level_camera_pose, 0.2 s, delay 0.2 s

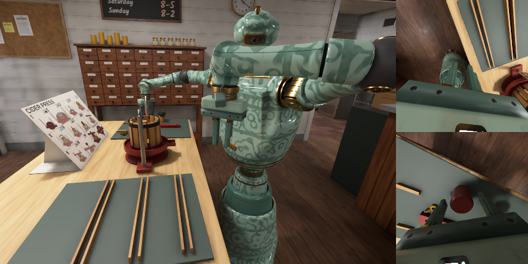R -353 387 1329, 0 100 0, 72 0 69, 74. L 69 214 490, -1 100 0, -89 0 46, 22. Base. Camera 442, 1 36 93, 100 -2 0
R412597582500600500572500569074 L517554373499600500411500546022 B500500500

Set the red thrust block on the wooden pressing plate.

R412597582500600500572500569037
